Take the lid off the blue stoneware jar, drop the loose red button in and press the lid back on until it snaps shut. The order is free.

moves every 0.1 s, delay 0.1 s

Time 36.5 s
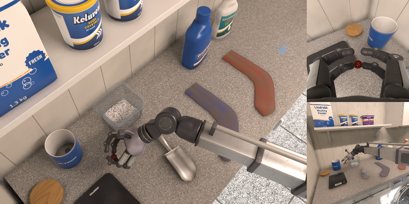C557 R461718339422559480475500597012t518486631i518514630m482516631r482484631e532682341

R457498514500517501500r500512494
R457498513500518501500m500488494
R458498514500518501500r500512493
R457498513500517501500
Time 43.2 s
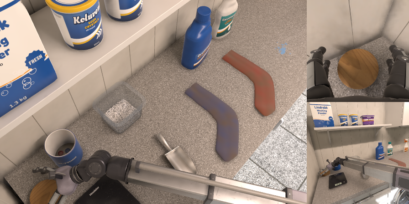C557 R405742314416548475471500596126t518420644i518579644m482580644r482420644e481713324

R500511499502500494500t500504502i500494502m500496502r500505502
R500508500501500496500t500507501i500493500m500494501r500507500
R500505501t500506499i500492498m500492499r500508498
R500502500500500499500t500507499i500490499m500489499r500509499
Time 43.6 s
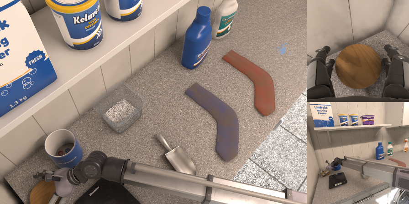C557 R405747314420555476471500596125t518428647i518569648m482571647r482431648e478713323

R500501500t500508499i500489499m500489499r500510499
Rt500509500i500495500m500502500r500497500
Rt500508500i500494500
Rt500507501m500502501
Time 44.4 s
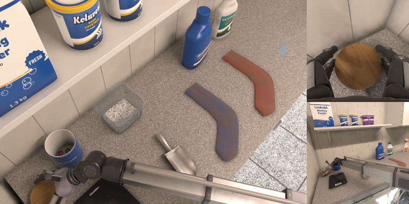C557 R405747314421556476471500596078t518448648i518543647m482562647r482438647e477713323

Rt500493499i500517500r500498500
Rt500499500
Rt500503500i500494500m500491501r500509501
Rt500519500i500471498m500468502r500532502
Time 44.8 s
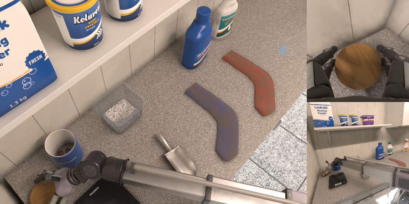C557 R405747314421556476471500596090t518446647i518551647m482565647r482436647e477713323

Rt500501500i500496500m500497501r500503501
Rt500511500i500483498m500476502r500525502
Rt500520497i500473493m500455498r500546498
Rt500527495i500464489m500447496r500553495
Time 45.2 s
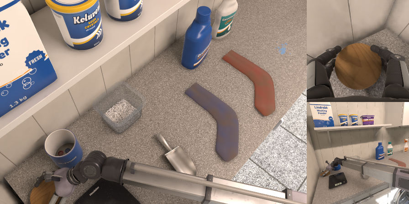C557 R405747314421556476471500596067t518454647i518537647m482562647r482438647e477713323

R500500500t500485499i500525501m500490499r500510499
R500496500t500474502m500488499r500511499e500497499
R500490500i500539505m500486499r500513499e500490499
R500482500m500484500r500515500e500483499
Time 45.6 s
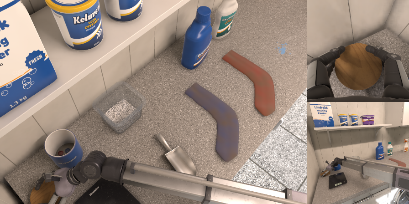C557 R405747314421556476471500596064t518456647i518536647m482562646r482438646e477712323

R500476500m500482500r500518500e501479500
R500471500m500481501r500520501e502476500
R500470500m500479501r500522501e503476500
R500471500501500499500m500477501r500523501e502477500
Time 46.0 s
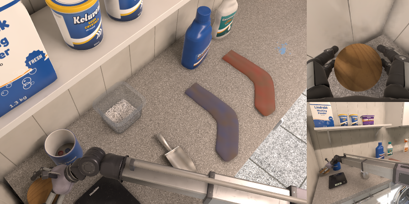C557 R404738314420555476471500596089t518448647i518552647m482562644r482438644e478704323

R500474500m500476501r500525501e501477499
R500474500m500474501r500527501e501477500
R500474500m500472502r500529502e500477500
R500474500m500470501r500530501e500477500
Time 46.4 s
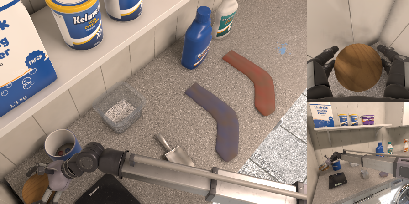C557 R405728314420555476471500596089t518448647i518552647m482562644r482438644e478694323

R500474500m500468501r500532501e501477500
R500475500m500467501r500534501e500477500
R500480500m500465501r500535501e498477499
R500487500m500463501r500537501e499484499
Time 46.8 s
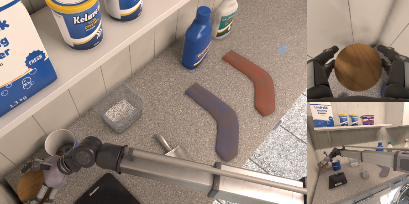C557 R404718314420555476471500596089t518448647i518552647m482561645r482439645e478684323

Rm500461500r500539500
Rm500460499r500540499
Rm500458499r500542499
Rm500457498r500544498
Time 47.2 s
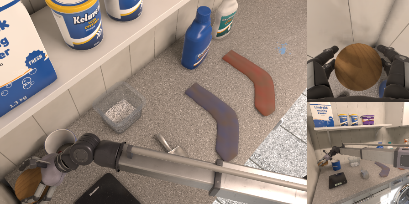C557 R404714314421556476471500596089t518448647i518552647m482561645r482439645e477680323

Rm500455498r500545497
Rm500454497r500547497
Rm500452497r500548496
Rm500451496r500549496
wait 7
R504500512500505500500
R508500524500511500500
R512500535500515500500
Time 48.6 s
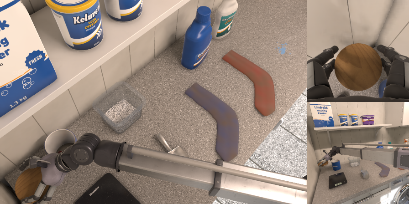C557 R405714316420556478473500596089t518448647i518552647m482561645r482439645e478680323

R513500541500518500500
R513500544500519500500
R513500545500520500500
R513500545500520500500
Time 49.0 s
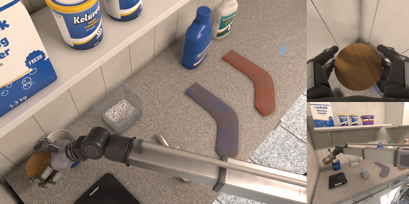C557 R410714332417556498497500600089t518448647i518552647m482561645r482439645e485680327

R513500543500519500500
R511500536500516500500
R508500527500512500500
R504500514
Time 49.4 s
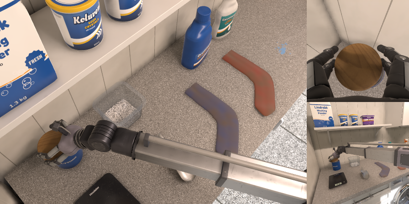C557 R415714350419556519523501597089t518448647i518552647m482561645r482439645e488680332

R501500505501502500500
hold
hold
hold
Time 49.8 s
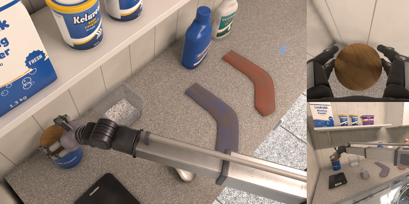C557 R416714354420556523528500596089t518448647i518552647m482561645r482439645e489680333

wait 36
R500500501
hold
hold
hold
hold
hold
hold
hold
hold
R500501500
R500503500
R500504500
R500504500
